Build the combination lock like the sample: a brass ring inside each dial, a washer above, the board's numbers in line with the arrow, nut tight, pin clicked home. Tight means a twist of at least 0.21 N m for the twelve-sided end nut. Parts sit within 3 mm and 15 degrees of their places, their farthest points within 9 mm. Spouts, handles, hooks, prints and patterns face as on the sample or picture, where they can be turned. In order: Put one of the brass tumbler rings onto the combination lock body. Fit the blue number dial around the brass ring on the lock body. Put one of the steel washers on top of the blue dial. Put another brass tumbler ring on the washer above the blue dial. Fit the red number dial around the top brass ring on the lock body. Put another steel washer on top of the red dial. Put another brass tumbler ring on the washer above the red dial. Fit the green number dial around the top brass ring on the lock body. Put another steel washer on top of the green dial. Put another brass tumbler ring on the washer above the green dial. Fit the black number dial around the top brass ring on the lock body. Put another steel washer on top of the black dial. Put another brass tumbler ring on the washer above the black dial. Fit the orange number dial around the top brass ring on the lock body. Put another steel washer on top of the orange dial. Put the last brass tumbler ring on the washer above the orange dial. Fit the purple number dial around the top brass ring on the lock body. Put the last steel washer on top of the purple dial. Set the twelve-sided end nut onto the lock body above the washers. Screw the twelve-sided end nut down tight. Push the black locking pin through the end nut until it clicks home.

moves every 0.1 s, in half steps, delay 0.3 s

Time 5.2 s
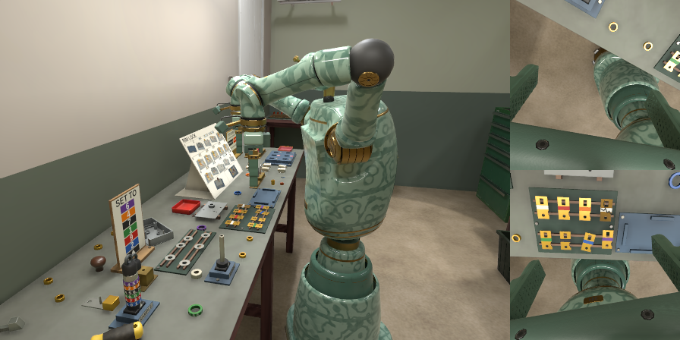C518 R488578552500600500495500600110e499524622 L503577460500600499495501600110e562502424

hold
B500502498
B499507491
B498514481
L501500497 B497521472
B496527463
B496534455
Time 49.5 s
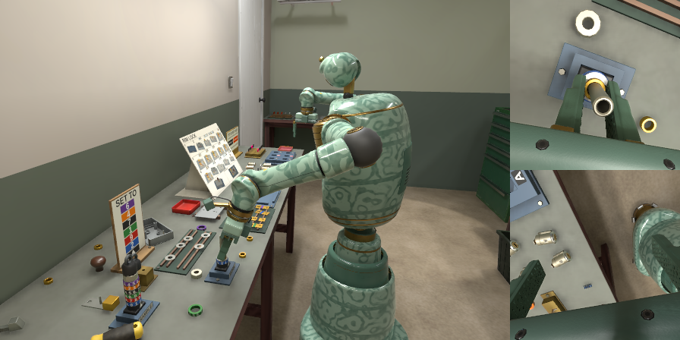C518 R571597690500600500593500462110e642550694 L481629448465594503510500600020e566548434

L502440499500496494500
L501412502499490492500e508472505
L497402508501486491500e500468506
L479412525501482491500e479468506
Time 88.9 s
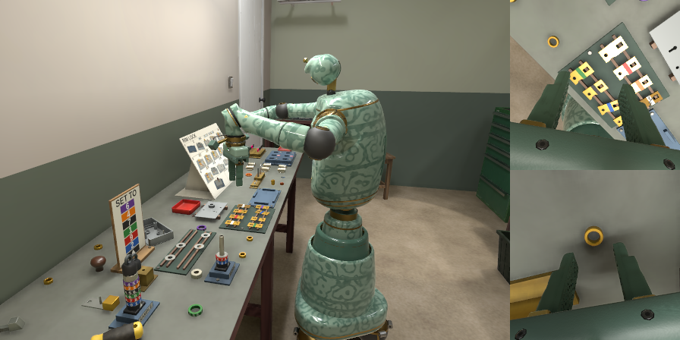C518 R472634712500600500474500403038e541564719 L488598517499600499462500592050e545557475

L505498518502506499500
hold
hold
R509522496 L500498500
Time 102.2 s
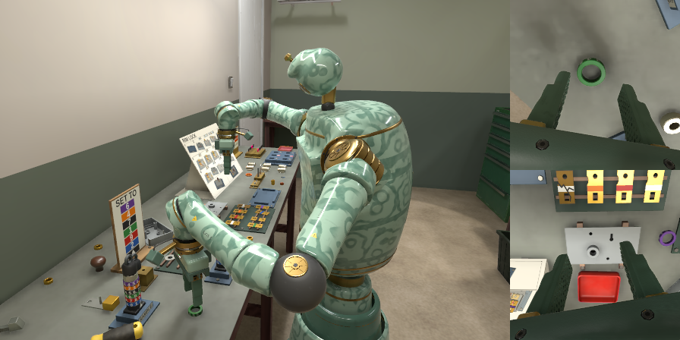C518 R480600559500600499500499400050e524549616 L468633410500600501450499587050e523587362

R537494638
R535492638
R535492638503500501500
R535494626
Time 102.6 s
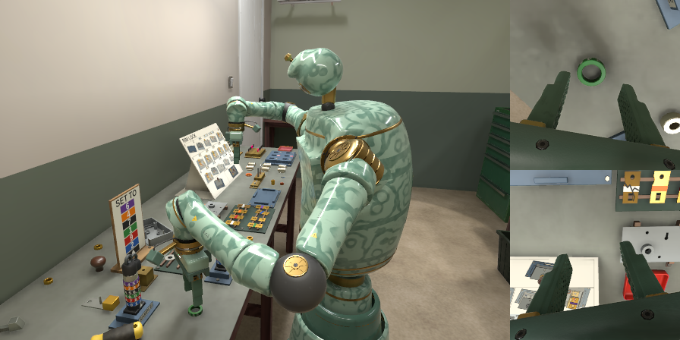C518 R488598587500600499500499400050e548556623 L468633410500600501450499587050e523587362

R529496605504500499500e548512497
R520498569e523508500
R508500533
hold
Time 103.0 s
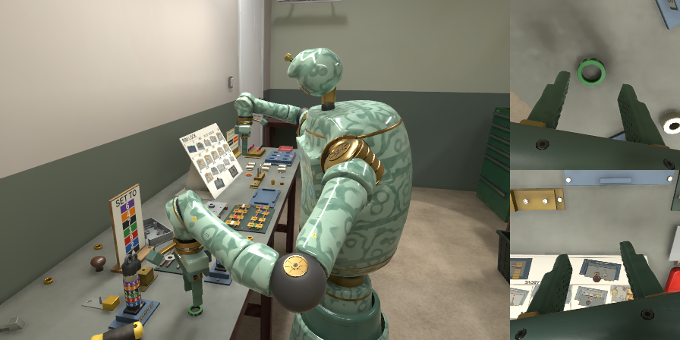C518 R494597612499600499500499400050e563561623 L468633410500600500450499587050e523587362

hold
hold
L504522499
L507544497
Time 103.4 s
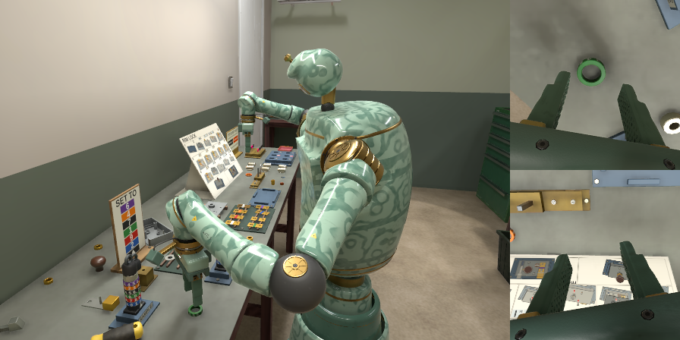C518 R495597616500600500500500400050e564561623 L468633410500600500450500587050e522587362

R502498499 L507546497
L504534499
L500518500
L500506500
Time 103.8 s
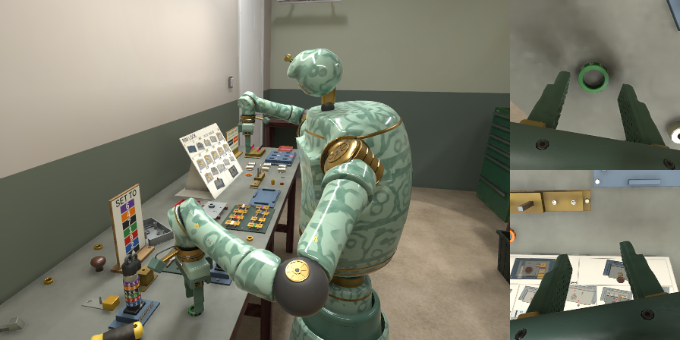C518 R496597616500600500500500400050e564561623 L469640410500600500450500587050e524590362

hold
hold
L502500499500500500460
L500500500500500500460
L500500500500500500460
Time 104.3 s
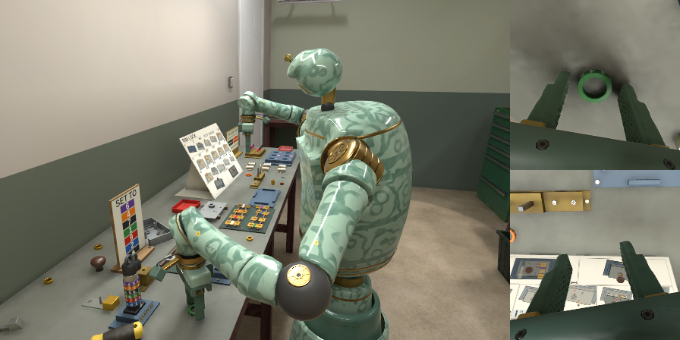C518 R496597616500600500500500400050e564561623 L469642410500600501450499587050e525591363

L500498500500500500490
L502482499500502500490
L500456500500508500490
L500434500500526500500
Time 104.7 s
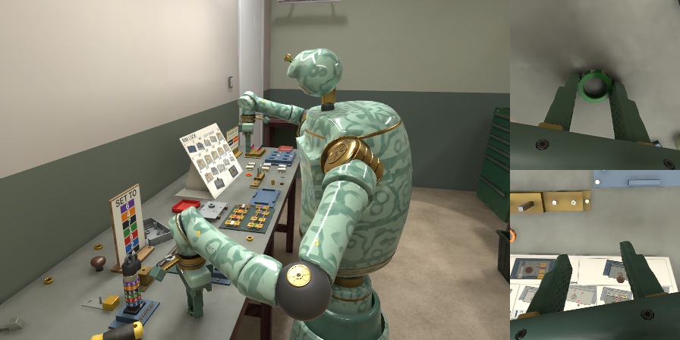C518 R496597616500600500500500400050e564561623 L469642410500600501450500587033e525591363

L501426502500554500500
L502426506500574500500e485474499
L504428511500582500500e481478505
L507434525500582500500e475478507
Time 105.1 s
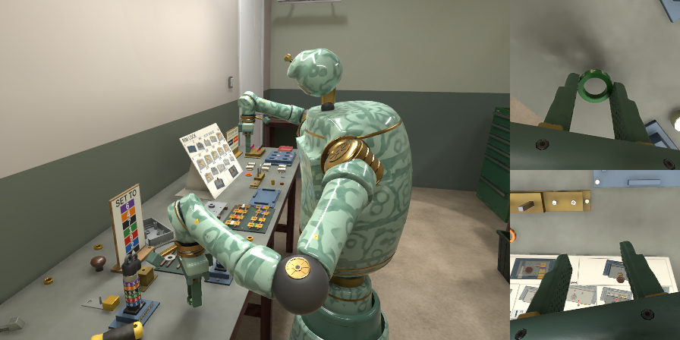C518 R496597616500600500500500400050e564561623 L469630410500600500468500595033e523586361

L513446540500582500500e467484515
L516456554500582500500e464492522
L519464561500582500500e460484524
L520468565502580499500e457472523
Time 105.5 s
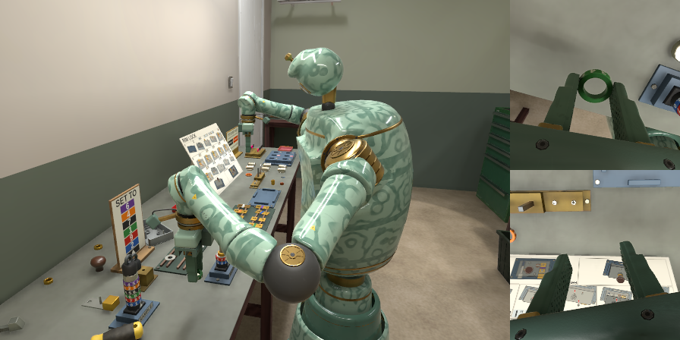C518 R496597616500600500500500400050e564561623 L471616416500600500534500594033e518582363

L521470567502580499500e455466523
L518470566502580499500e456468530
L518470566502582499500e455468534
L520468565502582499500e456466536
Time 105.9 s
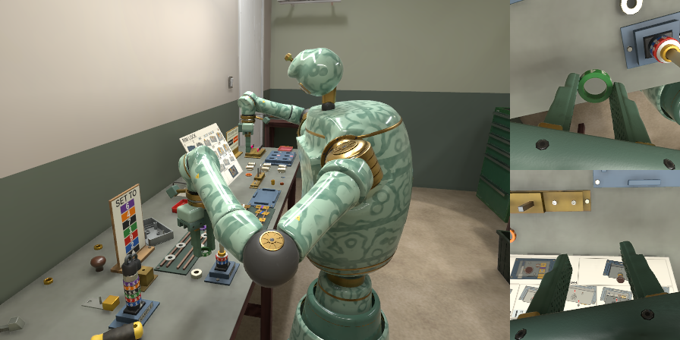C518 R496597616500600500500500400050e564561623 L475610428500600500576500565033e509577368

L520468565500582500500e455468540
L520470563501578502500e460468541
L518472559502572499500e464474541
L514480544502554499500e473482531
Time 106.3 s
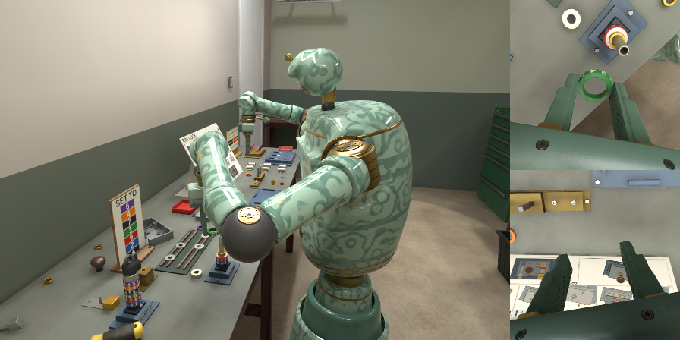C518 R496597616500600500500500400050e564561623 L479603443500600499600500505033e500570375

L508490521502528499500
hold
hold
hold
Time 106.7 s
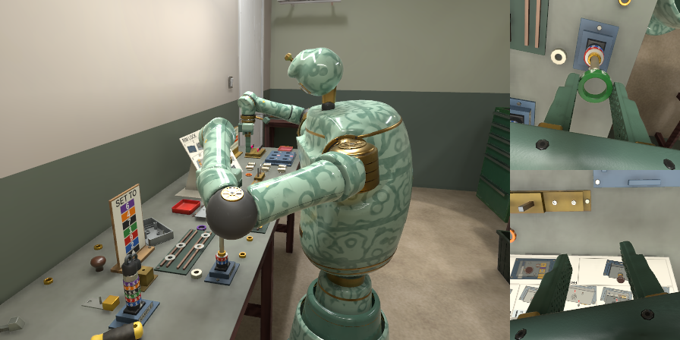C518 R496597616500600500500500400050e564561623 L481600450500600500596500473033e494566382

L500524489
L500552478
L501580480
L501592491
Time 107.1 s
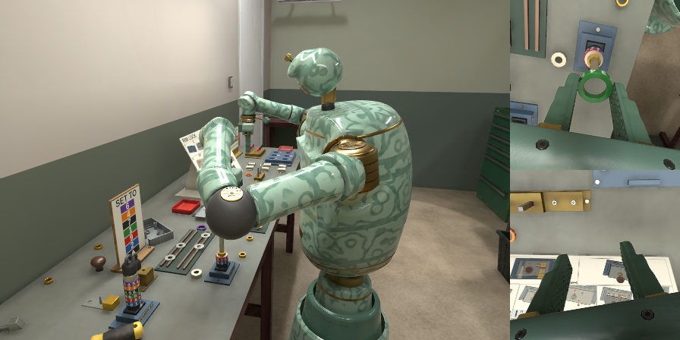C518 R496597616500600500500500400050e564561623 L481601450500600500596500473033e495567381

L501588497498502501500e527580503
L502572499e526568505
L502552499
L502536499
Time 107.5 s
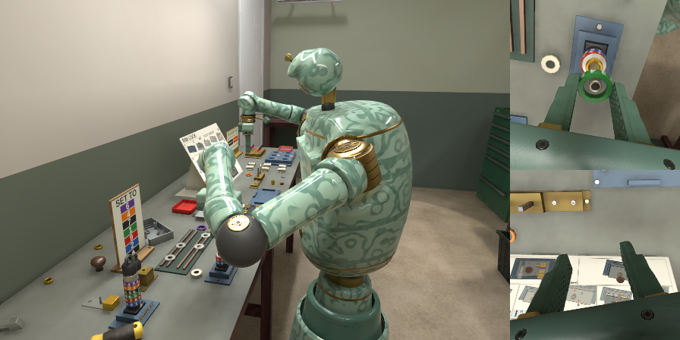C518 R496597616500600500500500400050e564561623 L481621447501600500596499473033e500582379

L500518500
hold
hold
hold
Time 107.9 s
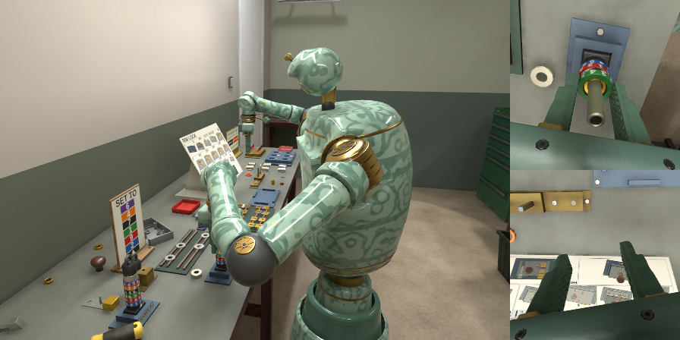C518 R496597616500600500500500400050e564561623 L481627447500600500596500473033e504589380

L502502499500500500511
hold
hold
hold
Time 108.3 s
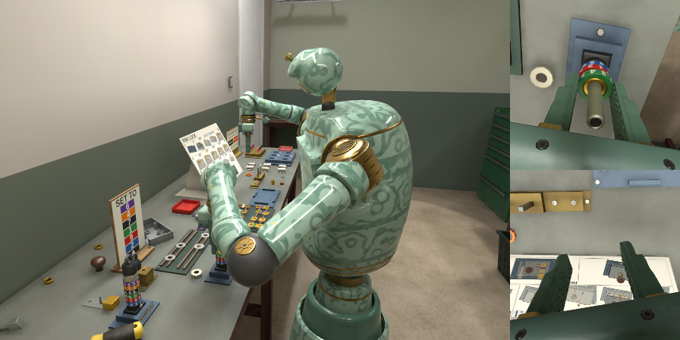C518 R496597616500600500500500400050e564561623 L481627447500600500596500473044e503589380

L500492500
L500468500
L500440500500498500500
L500414500
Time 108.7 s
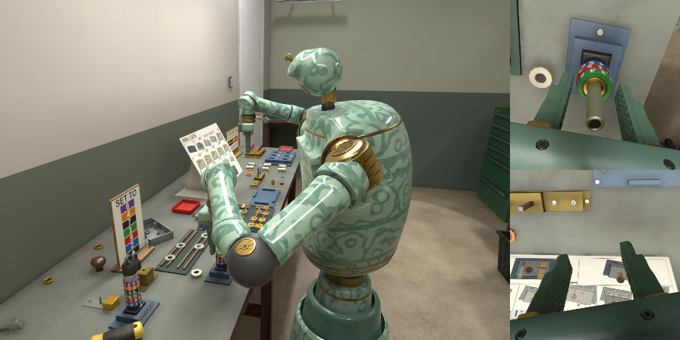C518 R496597616500600500500500400050e564561623 L481627447500600500596500473044e503589380

L499400503e471420498
L494400513e468420512
L488418530500498500500
L479464557
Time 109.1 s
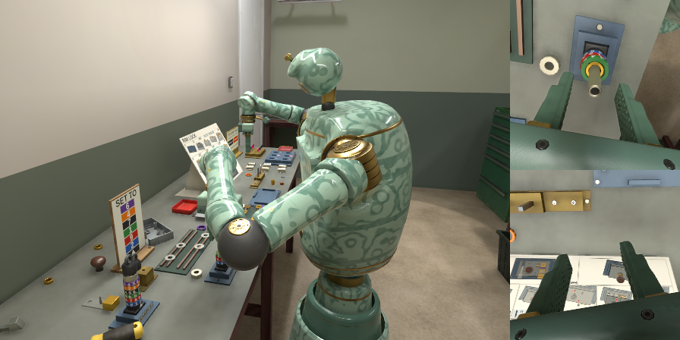C518 R496597616500600500500500400050e564561623 L481611447500600500596500473044e498576379

L470512580
L466540590502498499500e462538587
L464546591502498499500e470546590
L466546590e479546591
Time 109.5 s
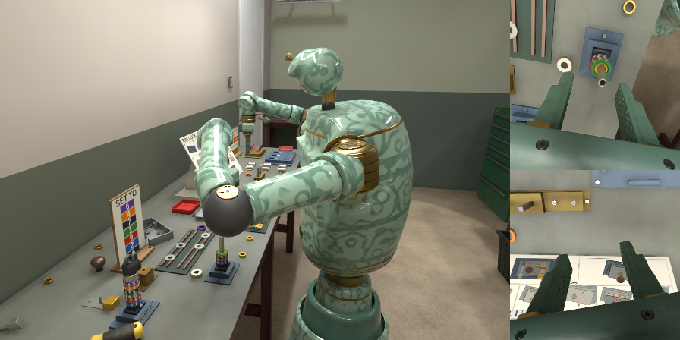C518 R496597616500600500500500400050e564561623 L476604460500600499597500474044e490567389

L466546590501498502500e486544593
L468548591e493544595
L466550590e499544594
L468556585e508548593
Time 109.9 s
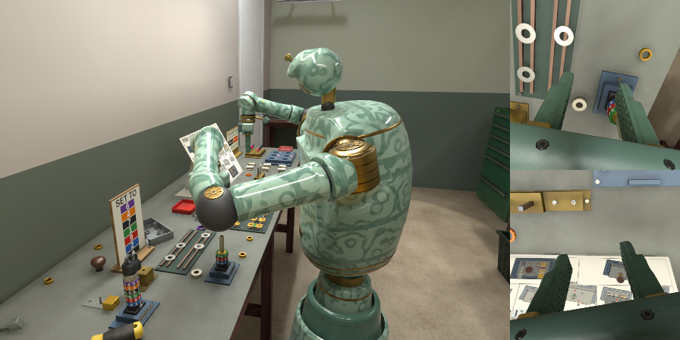C518 R496597616500600500500500400050e564561623 L470612476501600500597499476044e485576408

L471562575501498502500e516552586
L481566550
L492562524
L498542507
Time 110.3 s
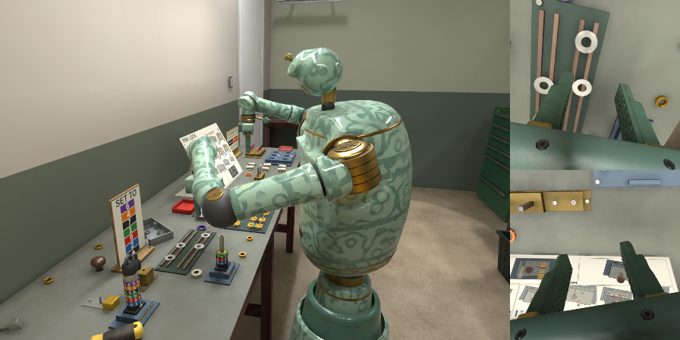C518 R496597616500600500500500400050e564561623 L463623494501600499597499476044e486585428

hold
hold
hold
L502522495
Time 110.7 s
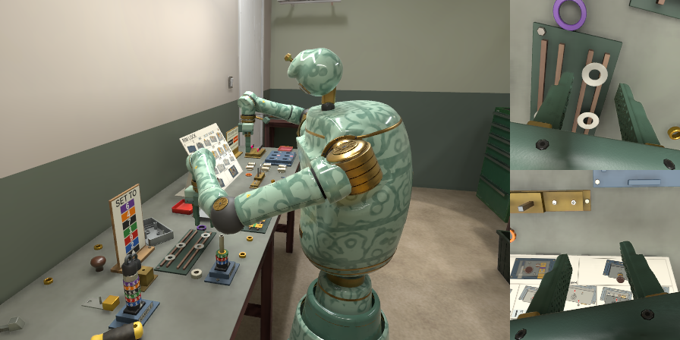C518 R496597616500600500500500400050e564561623 L462631497500600500597500477044e489591432

L502542493
L502548493
L501534497
L502518499
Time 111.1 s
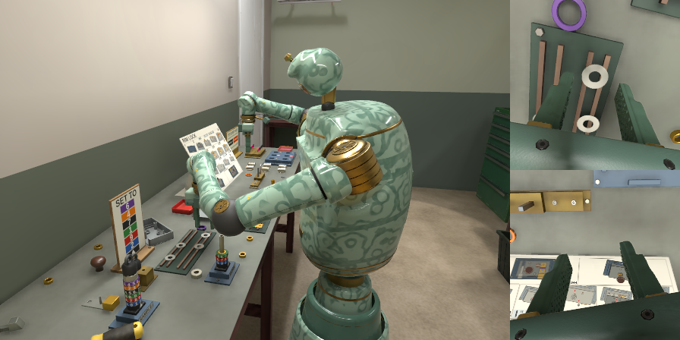C518 R496597616500600500500500400050e564561623 L462635497500600500597500477044e490594431

L500506500
hold
hold
L502498499500500500483
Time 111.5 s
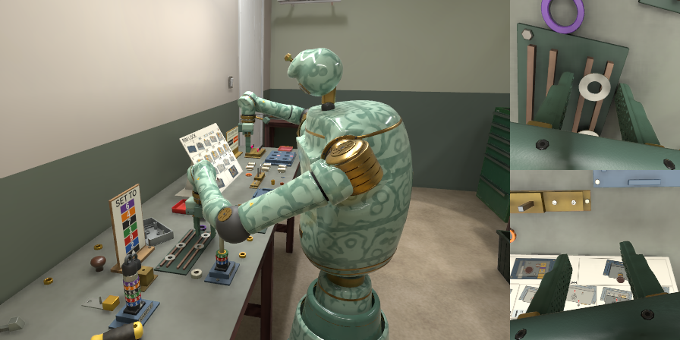C518 R496597616500600500500500400050e564561623 L462640496500600500597500477044e492597431

hold
hold
hold
L500494500
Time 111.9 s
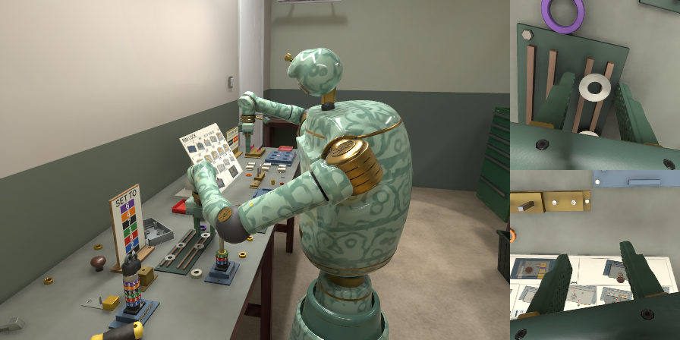C518 R496597616500600500500500400050e564561623 L462640496500600500597500477030e492597431

L500470500
L502442495
L510422475
L519420454e478452446
L528430432e484458425
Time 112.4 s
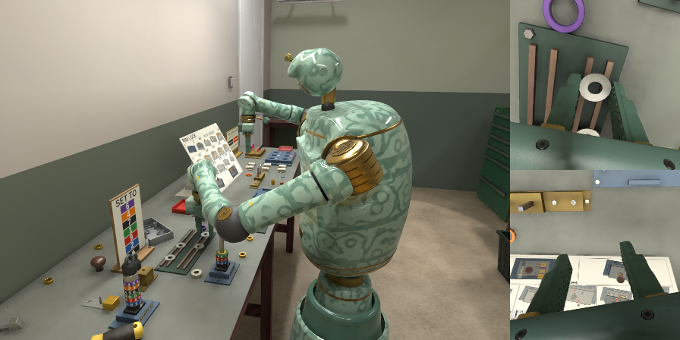C518 R496597616500600500500500400050e564561623 L462634496500600500597500477030e490593430

L533444417
L537452411
L538452409
L539452410e512460408
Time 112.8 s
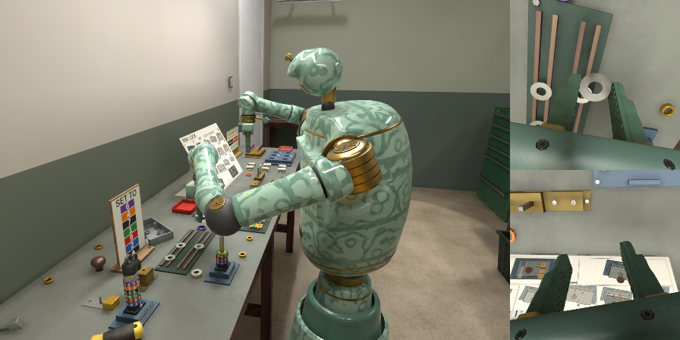C518 R496597616500600500500500400050e564561623 L467620483499600500597501477030e486584416

L539452410e520462411
L537452411
L535454412
L533460423
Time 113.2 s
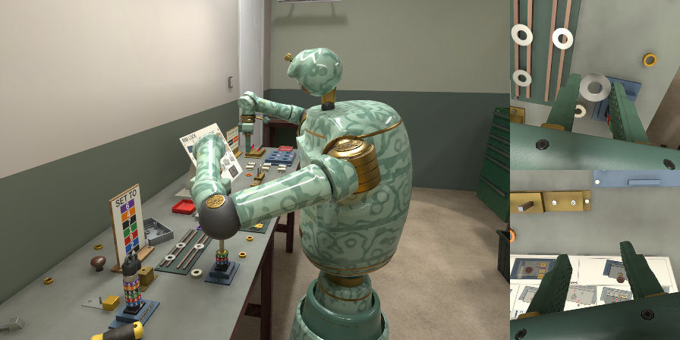C518 R496597616500600500500500400050e564561623 L474612467499600500597501477030e489576397

L526468439
L514482465
hold
R500500500 L502498499500500500500
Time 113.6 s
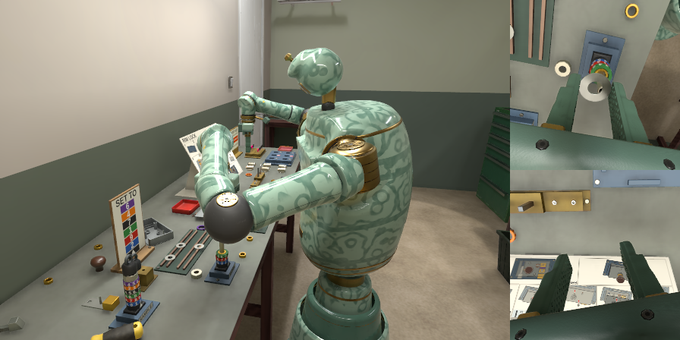C518 R496597616500600500500500400050e564561623 L480603451500600500597500477030e495568381

hold
hold
L499528496
L498554494e512556498
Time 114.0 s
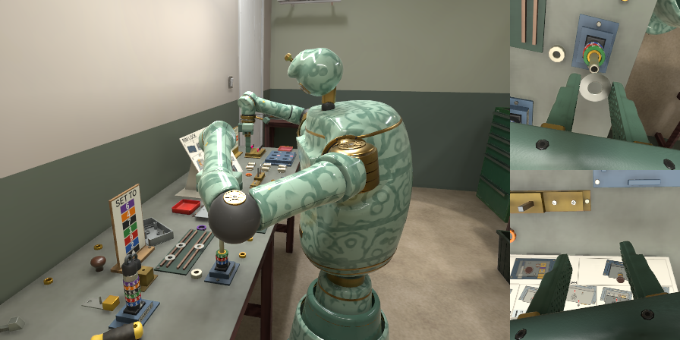C518 R495597616500600500500500400050e564561623 L482602448500600500597500477030e496567380

L500564496
L501558497
L502560499
L502564499
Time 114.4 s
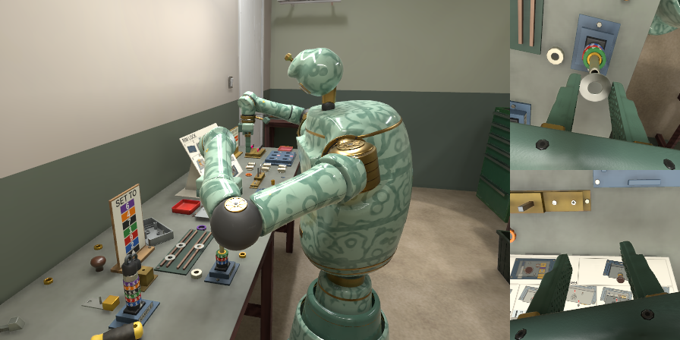C518 R495597616500600500500500400050e564561623 L481610447500600500597500477030e498575379

L502556499
L500540500e517538504
L500520500e510524505
hold
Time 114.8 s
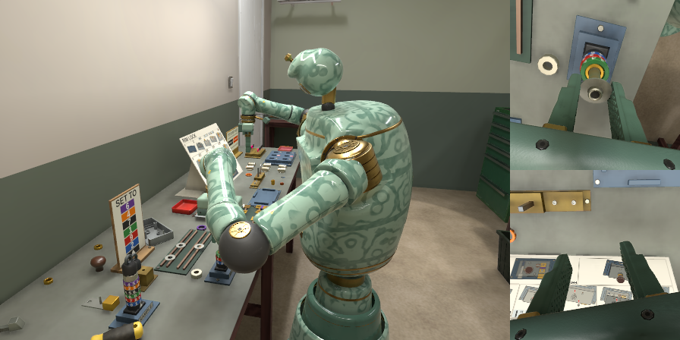C518 R496597616500600500500500400050e564561623 L481623447500600500597500477028e501585380

hold
hold
L502498499500500500510
hold
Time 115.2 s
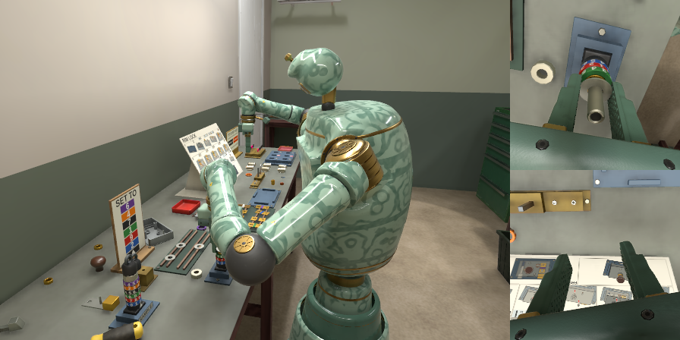C518 R496597616500600500500500400050e564561623 L481625447500600500597500477028e503588380

hold
L500500500
L500486500
L500458500500498500500
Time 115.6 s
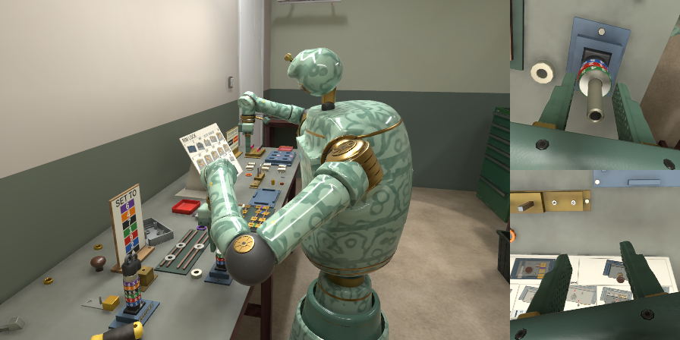C518 R496597616500600500500500400050e564561623 L481625447500600500597500477038e503588380

L501430504
L506412511500496500500
L518422530500494500500
L533450558500494500500e458452546
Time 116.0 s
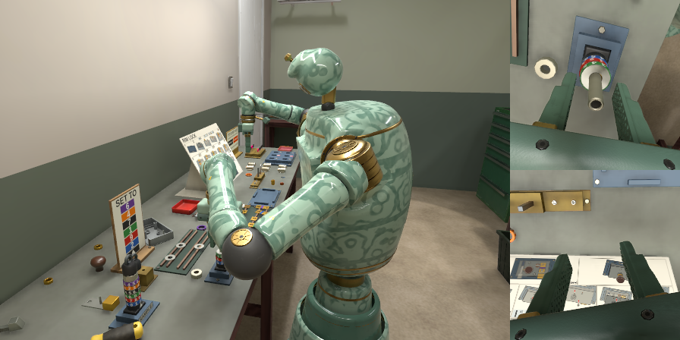C518 R496597616500600500500500400050e564561623 L481618447500600500598500478038e500581380

L543480580499494498500e453476569
L548498587499494498500e456488581
L544522575500494500500e469510572
L532554556502494499500e488544554
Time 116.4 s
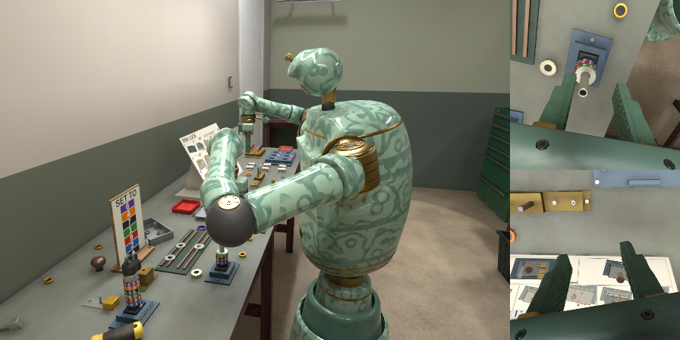C518 R496597616500600500500500400050e564561623 L487607458500600500598500482038e491570388

L519582533502494499500e507572529
L509596512502494499500e523588509
L503592501500494500500e532586499
L501578497500494500500
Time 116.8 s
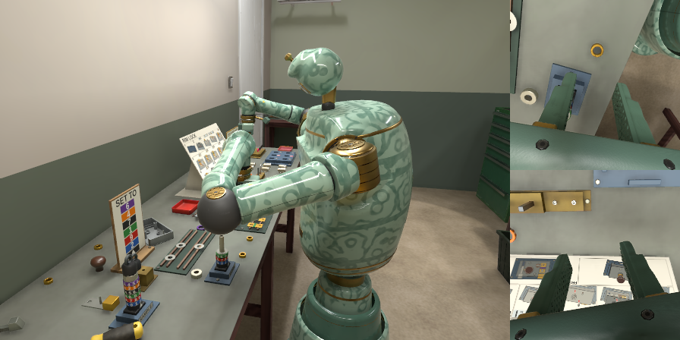C518 R496597616500600500500500400050e564561623 L494616470500600500599500486038e488577400

L502552499
L502524499
L500504500501500502500
hold
